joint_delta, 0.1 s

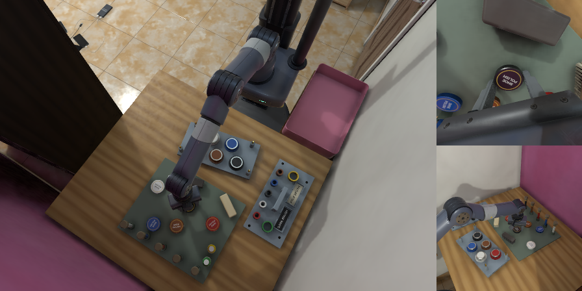R joints 2 71 36 8 66 -50, 737 8 23, 13 13 -98, -71 70 0, 55. Torso joints 472. Base. Camera 824 168 1116, -31 -14 -94, -44 90 1

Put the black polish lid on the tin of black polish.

R499488508499505502490 B500500500
